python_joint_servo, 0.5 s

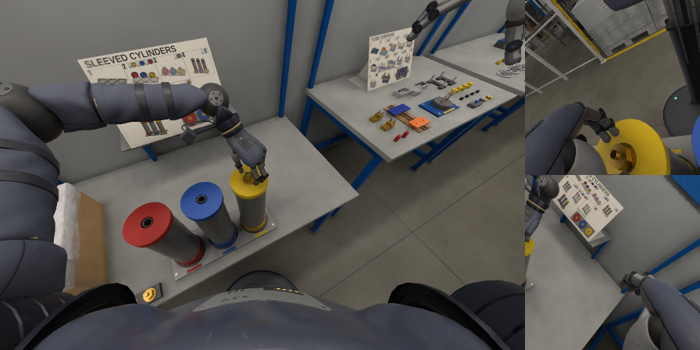R joints 129 66 -96 84 -62 87 160, 502 -360 1368, -1 0 -100, 71 70 0, 96, tips 15 -32 111, 21 124 112, 4 125 112, -12 126 109, -30 121 88. L joints 96 32 -104 100 130 -64 -74, 423 40 1076, 0 0 -100, 61 79 0, 46, tips 15 -16 124, 24 -77 125, 6 -77 125, -10 -40 66, -22 -39 60. Torso joints 804. Base. Head 0 55. Camera 123 0 1505, 57 0 -82, 0 -100 0
right.servo_j([2.257, 1.160, -1.672, 1.474, -1.085, 1.523, 2.793])
right.gripper.move(0.096)
right.move_thumb(0.015, -0.032, 0.111)
right.move_index(0.021, 0.124, 0.112)
right.move_middle(0.004, 0.125, 0.112)
right.move_ring(-0.012, 0.126, 0.109)
right.move_little(-0.030, 0.121, 0.088)
left.servo_j([1.682, 0.562, -1.820, 1.739, 2.264, -1.109, -1.284])
left.gripper.move(0.046)
left.move_thumb(0.015, -0.016, 0.124)
left.move_index(0.024, -0.077, 0.125)
left.move_middle(0.006, -0.077, 0.125)
left.move_ring(-0.010, -0.040, 0.066)
left.move_little(-0.022, -0.039, 0.060)
torso.move(0.804)
base.move(0.000, 0.000, 0.000)
head.move(-0.001, 0.960)

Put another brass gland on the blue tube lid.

right.move_little(-0.029, 0.122, 0.088)
left.servo_j([1.740, 0.567, -1.764, 1.743, 2.301, -1.182, -1.233])
left.move_middle(0.006, -0.076, 0.125)
left.move_little(-0.021, -0.039, 0.059)
